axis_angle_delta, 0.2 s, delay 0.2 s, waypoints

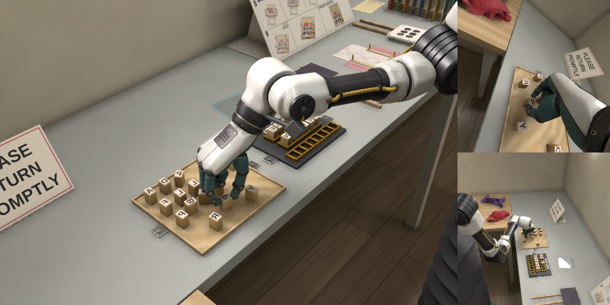R 507 -302 34, 0 0 -100, 100 5 0, 10, tips 15 29 124, 15 64 126, 6 44 74, -10 40 66, -21 39 60. Base. Camera 737 274 604, -31 -74 -60, -91 41 -3

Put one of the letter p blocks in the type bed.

position: 0.0 0.0 0.6; rotation: 0.15 -0.34 -0.93 0.7; gripper: 0.0; thumb: 0.0 0.4 0.0; index: 0.1 -0.7 -0.2; middle: 0.0 0.0 0.0; ring: 0.0 0.1 0.0; little: 0.0 0.0 0.0
base: 0.0 -0.1 0.1
